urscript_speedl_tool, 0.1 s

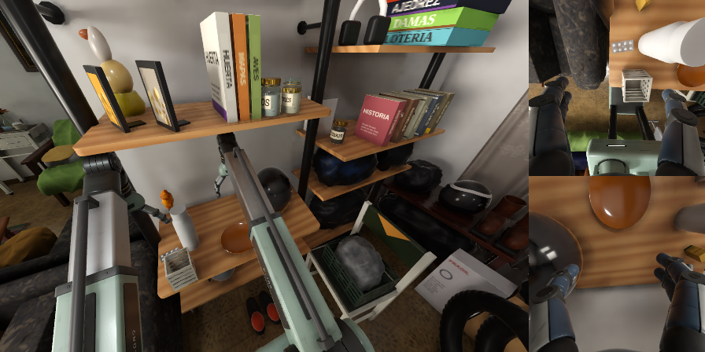R -152 520 636, -2 100 -1, -91 -2 -41, 109, tips 0 -64 146, 12 62 147, -12 62 147. L -411 480 383, 0 100 0, 90 0 43, 126, tips 0 75 145, 12 -74 147, -12 -74 147. Camera 735, 0 57 82, 100 0 0

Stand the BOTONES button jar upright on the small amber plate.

speedl(in_tool([0.063, -0.050, 0.004, -0.44, 0.01, 0.43]), a=5) # right
rq_move(41) # right
set_thumb([0.000, 0.046, 0.014]) # right
set_index([0.000, -0.030, 0.014]) # right
set_middle([0.000, -0.030, 0.014]) # right
speedl(in_tool([0.000, 0.000, 0.000, 0.00, 0.00, 0.00]), a=5) # left
rq_move(0) # left
set_thumb([0.000, 0.000, 0.000]) # left
set_index([0.000, 0.000, 0.000]) # left
set_middle([0.000, 0.000, 0.000]) # left
